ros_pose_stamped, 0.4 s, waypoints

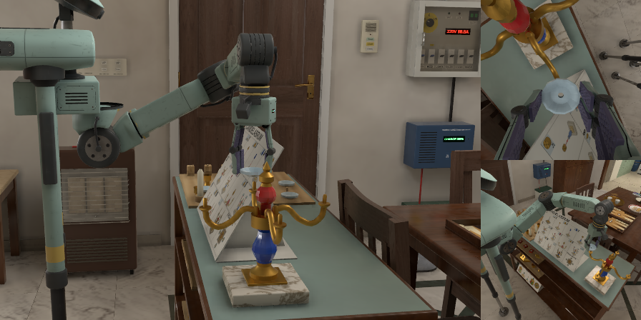R 525 -414 234, 0 -1 -100, -81 58 -1, 54. Base. Camera 139 -1622 515, 28 94 -21, 96 -28 2
pose: {position: {x: 0.5250, y: -0.4143, z: 0.2337}, orientation: {x: 0.456, y: -0.890, z: 0.006, w: 0.003}}
gripper: {position: 0.0536}
base: {forward: 0.0000, left: 0.0000, turn_left: 0.000}

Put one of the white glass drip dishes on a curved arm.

pose: {position: {x: 0.5264, y: -0.4182, z: 0.2297}, orientation: {x: 0.456, y: -0.890, z: 0.010, w: 0.004}}
gripper: {position: 0.0440}
base: {forward: -0.0003, left: -0.0001, turn_left: 0.000}
